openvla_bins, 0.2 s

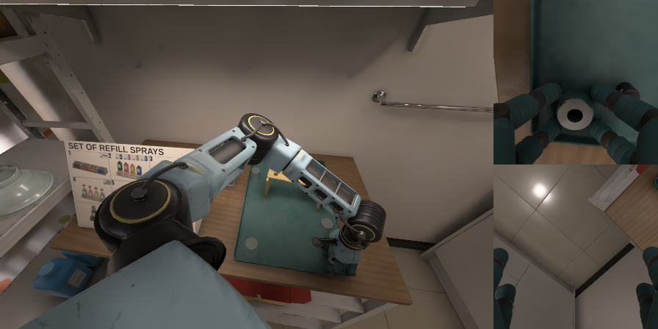R 504 158 203, 0 73 68, -58 -56 60, 112, tips 19 -66 131, 19 66 131, -19 66 131, -19 -66 131. L 260 284 560, 0 73 68, 3 -68 73, 25, tips 18 21 131, 19 -20 131, -19 -20 131, -19 20 131. Base. Head 55 43. Camera 610, 0 -73 -68

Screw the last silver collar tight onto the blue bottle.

128 128 128 128 128 128 255 128 128 128 128 128 128 128 128 128 128 128 128 128 128 128 128 128 128 36 128 126 128 128 130 128 128 130 128 128 126 128 128 128 128 128 128
